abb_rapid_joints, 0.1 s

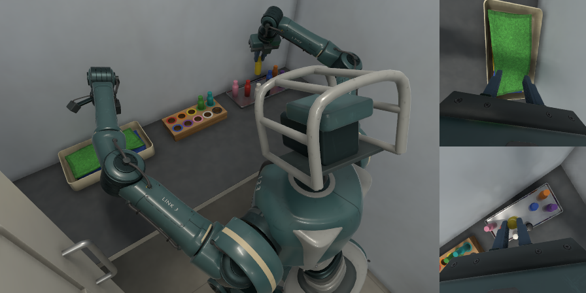R joints 119 63 -95 82 -97 98 -130, 524 -460 177, 32 -20 -93, -56 -83 -1, 18. L joints 114 14 -106 44 -80 91 95, 647 189 155, 23 14 -96, 91 -39 16, 44. Torso joints 246. Base. Camera -73 391 781, 47 -47 -75, -72 -69 -2
T_ROB_R: MoveAbsJ [118.6,62.7,-95.4,81.6,-97.3,97.7,-130.4], vmax, fine, tool0;
T_ROB_R: g_MoveTo 17.8;
T_ROB_L: MoveAbsJ [113.7,14.0,-106.4,44.3,-80.4,91.4,95.5], vmax, fine, tool0;
T_ROB_L: g_MoveTo 44.2;
Set_torso [245.6];
Set_base [0.0,0.0,0.0];

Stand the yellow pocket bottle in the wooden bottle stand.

T_ROB_R: MoveAbsJ [117.9,59.4,-94.2,82.5,-96.1,98.0,-128.8], vmax, fine, tool0;
T_ROB_R: g_MoveTo 12.6;
T_ROB_L: MoveAbsJ [113.7,14.0,-106.4,44.2,-80.4,91.5,95.4], vmax, fine, tool0;
Set_base [-0.1,0.0,0.0];
